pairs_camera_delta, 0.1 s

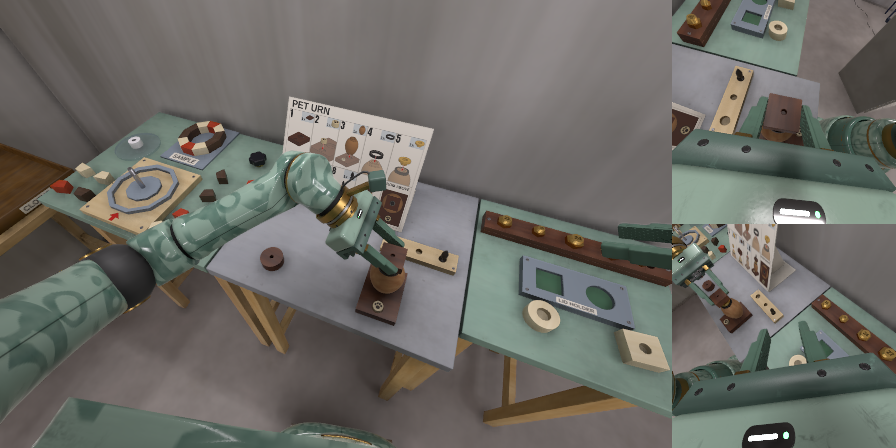R 385 23 393, -46 -9 88, 80 -47 37, 40. L 100 55 516, 72 60 34, -35 74 -57, 44. Base. Head 8 52. Camera 572, 0 -61 -79

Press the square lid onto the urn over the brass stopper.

R: position x=+0 y=+0 z=+1 rotation rx=-0.1 ry=+0.0 rz=+0.0 | L: position x=+0 y=+6 z=+8 rotation rx=+0.0 ry=-0.4 rz=+0.2 grip=-10 | base forward=+0 left=+0 turn_left=+0.0
